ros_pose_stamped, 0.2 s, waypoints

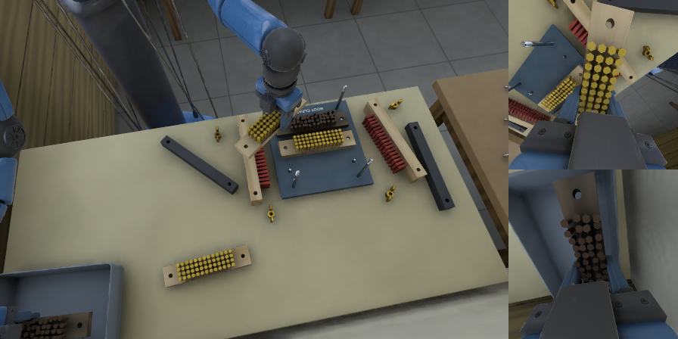R 410 -594 100, 1 0 -100, 79 -61 0, 47. L 430 113 155, 0 0 -100, -100 -6 0, 47. Base. Camera 690 -200 789, -29 26 -92, 69 72 -1
right_pose: {position: {x: 0.4100, y: -0.5939, z: 0.0997}, orientation: {x: 0.898, y: 0.440, z: 0.003, w: 0.001}}
right_gripper: {position: 0.0467}
left_pose: {position: {x: 0.4298, y: 0.1132, z: 0.1549}, orientation: {x: 0.726, y: -0.687, z: 0.001, w: 0.001}}
left_gripper: {position: 0.0467}
base: {forward: 0.0000, left: 0.0000, turn_left: 0.000}

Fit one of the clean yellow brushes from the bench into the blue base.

right_pose: {position: {x: 0.4101, y: -0.5949, z: 0.0661}, orientation: {x: 0.898, y: 0.440, z: 0.003, w: 0.001}}
right_gripper: {position: 0.0381}
left_pose: {position: {x: 0.4296, y: 0.1130, z: 0.1556}, orientation: {x: 0.726, y: -0.687, z: 0.002, w: 0.001}}
left_gripper: {position: 0.0381}
base: {forward: 0.0000, left: -0.0001, turn_left: 0.001}
